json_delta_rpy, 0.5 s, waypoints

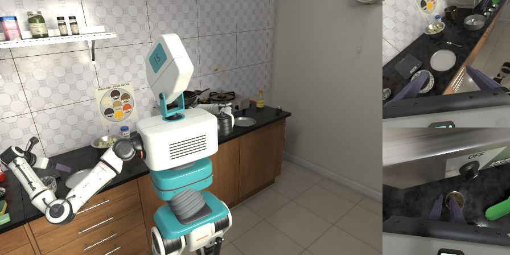R 682 -381 40, 38 -10 -92, -25 -97 0, 23. L 333 528 231, 60 -42 -68, -63 -78 -8, 128. Base. Camera -905 376 849, 83 -39 -40, -45 -89 -6

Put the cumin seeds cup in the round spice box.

{"right": {"position": {"x": -0.2, "y": 0.0, "z": 0.2}, "rotation": {"roll": 0.0, "pitch": 0.0, "yaw": -0.1}, "grip": 0.00}, "left": {"position": {"x": -0.1, "y": -0.1, "z": -0.2}}}
